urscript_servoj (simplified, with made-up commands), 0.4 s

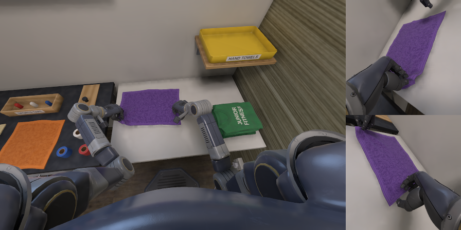R joints 2 5 -15 100 13 -68 -16, 457 -76 875, 0 3 -100, 87 48 2, 34, tips 15 22 124, 21 71 126, 4 72 125, -12 72 121, -28 74 109. L joints -3 19 37 82 25 -88 -74, 485 268 852, 1 -1 -100, -73 68 -2, 1, tips 15 -37 125, 21 -52 126, 3 -53 126, -13 -47 121, -27 -49 110. Torso joints 666. Base. Head -6 60. Camera 99 -7 1511, 50 -5 -87, -11 -99 0
right: servoj([0.0361, 0.0796, -0.2569, 1.7460, 0.2295, -1.1903, -0.2857])
right: rq_move(164)
right: set_thumb([0.015, 0.022, 0.124])
right: set_index([0.021, 0.071, 0.126])
right: set_middle([0.004, 0.072, 0.125])
right: set_ring([-0.012, 0.072, 0.121])
right: set_little([-0.028, 0.074, 0.109])
left: servoj([-0.0595, 0.3403, 0.6422, 1.4293, 0.4393, -1.5299, -1.3001])
left: rq_move(252)
left: set_thumb([0.015, -0.037, 0.125])
left: set_index([0.021, -0.052, 0.126])
left: set_middle([0.003, -0.053, 0.126])
left: set_ring([-0.013, -0.047, 0.121])
left: set_little([-0.027, -0.049, 0.110])
set_torso([0.666])
set_base([0.000, 0.000, 0.0000])
set_head([-0.1060, 1.0477])

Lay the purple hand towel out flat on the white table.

right: servoj([0.0502, 0.0761, -0.2539, 1.6371, 0.3269, -1.1188, -0.4998])
left: servoj([-0.0360, 0.3356, 0.6371, 1.3824, 0.4536, -1.5322, -1.3799])
left: rq_move(255)
left: set_thumb([0.022, -0.084, 0.096])
left: set_index([0.018, -0.024, 0.111])
left: set_middle([0.005, -0.038, 0.118])
left: set_ring([-0.013, -0.048, 0.121])
set_base([0.000, 0.000, 0.0005])
